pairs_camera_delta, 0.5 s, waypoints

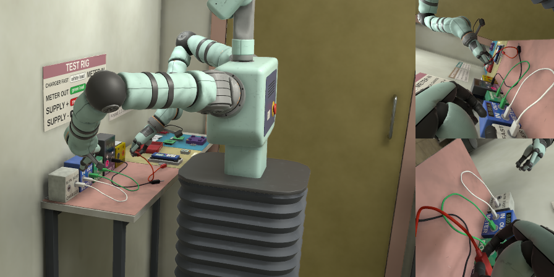R -252 60 1942, -39 79 48, -61 17 -78, 3, tips 15 28 91, 15 48 92, 6 38 52. L -362 83 1654, -38 71 59, -32 50 -80, 8, tips 15 -25 91, 15 -54 92, 6 -36 62. Base. Camera 651, 6 -97 -25

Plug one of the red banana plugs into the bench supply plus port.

R: position x=-6 y=+3 z=+2 rotation rx=-0.3 ry=-3.2 rz=-0.8 grip=-3 thumb thumb_x=+1 thumb_y=+7 thumb_z=-4 index index_x=+1 index_y=-7 index_z=-4 middle middle_x=+0 middle_y=+0 middle_z=+0 | L: position x=+0 y=+0 z=+0 thumb thumb_x=+1 thumb_y=+0 thumb_z=+0 index index_x=+0 index_y=+0 index_z=+0 middle middle_x=+0 middle_y=+0 middle_z=+0
